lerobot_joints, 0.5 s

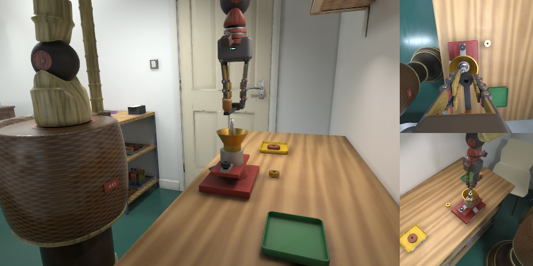R joints -21 6 30 93 0 50 -72, 535 197 261, 1 0 -100, 100 6 1, 28. Torso joints 263. Base. Camera 755 -520 346, -42 88 -23, 91 42 -3
{"j1.pos": -21.2, "j2.pos": 6.1, "j3.pos": 30.3, "j4.pos": 93.1, "j5.pos": -0.1, "j6.pos": 49.7, "j7.pos": -71.9, "grip.pos": 21, "t1.pos": 263.3, "forward.pos": 0.0, "left.pos": 0.0, "turn_left.pos": 0.0}

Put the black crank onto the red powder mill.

{"j1.pos": -21.5, "j2.pos": 5.9, "j3.pos": 31.6, "j4.pos": 94.7, "j5.pos": 0.0, "j6.pos": 47.6, "j7.pos": -71.7, "grip.pos": 15, "t1.pos": 263.3, "forward.pos": -0.2, "left.pos": 0.1, "turn_left.pos": 0.0}
